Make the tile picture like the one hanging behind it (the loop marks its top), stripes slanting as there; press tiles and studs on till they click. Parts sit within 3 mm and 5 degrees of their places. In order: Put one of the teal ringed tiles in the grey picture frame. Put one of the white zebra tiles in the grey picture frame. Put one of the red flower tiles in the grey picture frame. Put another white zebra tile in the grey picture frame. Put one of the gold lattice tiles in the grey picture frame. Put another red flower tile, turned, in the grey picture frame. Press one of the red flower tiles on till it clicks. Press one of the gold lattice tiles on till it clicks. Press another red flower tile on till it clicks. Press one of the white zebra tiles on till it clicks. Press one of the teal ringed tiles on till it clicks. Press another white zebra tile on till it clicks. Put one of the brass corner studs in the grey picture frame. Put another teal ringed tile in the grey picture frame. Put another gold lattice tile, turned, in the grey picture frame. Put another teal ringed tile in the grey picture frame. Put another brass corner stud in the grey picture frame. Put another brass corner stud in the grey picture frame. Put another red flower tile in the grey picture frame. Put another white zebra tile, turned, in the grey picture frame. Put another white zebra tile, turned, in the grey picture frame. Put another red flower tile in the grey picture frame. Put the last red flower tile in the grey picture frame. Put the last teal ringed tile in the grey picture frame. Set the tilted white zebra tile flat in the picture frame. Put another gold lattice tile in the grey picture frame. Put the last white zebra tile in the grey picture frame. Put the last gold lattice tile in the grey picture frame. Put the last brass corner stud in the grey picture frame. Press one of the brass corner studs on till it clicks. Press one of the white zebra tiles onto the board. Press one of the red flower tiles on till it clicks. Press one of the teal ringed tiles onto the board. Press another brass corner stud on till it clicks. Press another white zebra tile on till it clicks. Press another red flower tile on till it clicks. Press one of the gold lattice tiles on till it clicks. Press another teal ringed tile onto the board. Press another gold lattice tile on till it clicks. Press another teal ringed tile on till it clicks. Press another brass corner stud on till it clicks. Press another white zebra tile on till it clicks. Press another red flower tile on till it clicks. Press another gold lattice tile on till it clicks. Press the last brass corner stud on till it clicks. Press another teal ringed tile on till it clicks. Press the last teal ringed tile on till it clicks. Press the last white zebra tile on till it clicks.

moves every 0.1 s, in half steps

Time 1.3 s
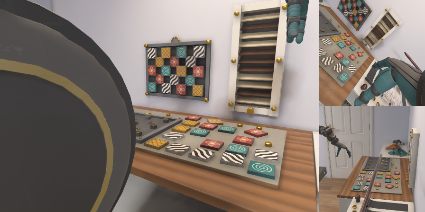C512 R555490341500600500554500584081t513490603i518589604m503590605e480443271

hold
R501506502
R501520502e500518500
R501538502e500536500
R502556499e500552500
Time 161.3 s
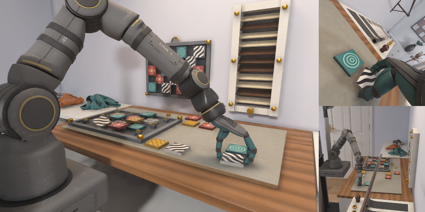C512 R548562377501600500591499458055t513504605i518572605m504572606e458470379

Rm500495500
Rm500495500
hold
Rt500502500i500498500m500499499
Rt500508500i500495500m500497499
Rt500514500i500492500m500496499
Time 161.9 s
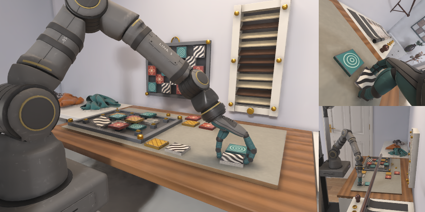C512 R547562377501600500591499458054t513504605i518571605m504571605e458470379

Rt500515499i500492499m500495499
Rt501515499i500491499m500494499
hold
hold
R501474502500498500500
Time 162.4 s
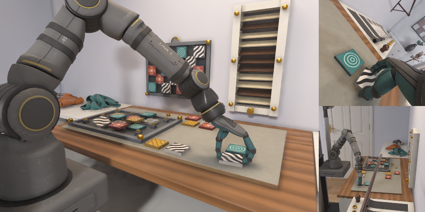C512 R547562377501600500591499458052t513505604i518569605m504569605e458470379

R496450506500496500500
R478428533500486500500
R451424561500476500500
R428444591500466500500
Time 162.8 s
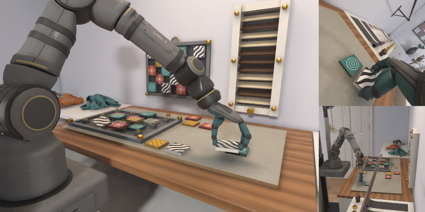C512 R544552382501600500593499464051t513505604i518569605m504570605e454466375

R413466612500462500500
R404486620500460500500
R400496626500460500500
R399500627500458500500
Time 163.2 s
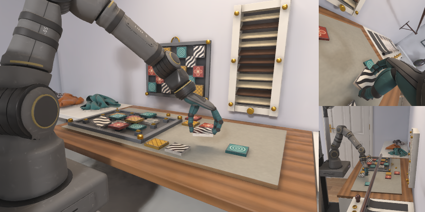C512 R530550399501600500599499484051t513505604i518569605m504570605e445462370

R399502627500458500500
R399502627501458502500
R399502627501460502500
R399500627501460502500
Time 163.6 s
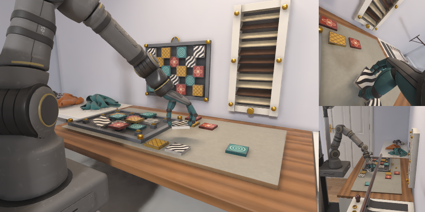C512 R515550418501600500600499505051t513505604i518569605m504570605e440461369

R399500627500460500500
R399500627500458500500
R399500627500458500500
R399502627501458502500
